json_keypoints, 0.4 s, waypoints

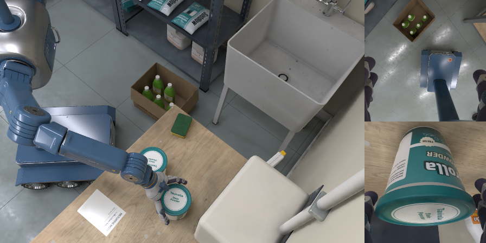R 639 -631 105, 50 -22 -84, 41 91 0, 126, tips 0 -74 145, 12 73 146, -12 73 147. L 547 225 321, 0 0 -100, 0 -100 0, 126, tips 0 75 145, 12 -74 147, -12 -74 147. Camera 613 -935 1223, 6 48 -88, 100 -7 3
{"right": {"points": [579.8, -604.2, 206.0, 609.4, -697.3, 105.0, 669.5, -564.1, 105.6], "thumb": [0.0, -74.4, 145.4], "index": [11.5, 73.5, 146.2], "middle": [-11.5, 73.2, 146.6]}, "left": {"points": [547.5, 225.1, 441.2, 547.2, 152.1, 321.2, 547.2, 298.2, 321.2], "thumb": [0.0, 75.2, 145.4], "index": [11.5, -74.1, 146.5], "middle": [-11.5, -74.1, 146.5]}}

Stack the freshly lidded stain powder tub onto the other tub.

{"right": {"points": [579.7, -604.4, 205.7, 615.2, -684.5, 104.8, 663.6, -577.5, 105.2], "thumb": [0.0, -58.2, 145.7], "index": [11.5, 53.1, 146.6], "middle": [-11.5, 54.1, 147.0]}, "left": {"points": [547.5, 225.0, 441.1, 547.4, 151.9, 321.1, 547.4, 298.0, 321.2]}}
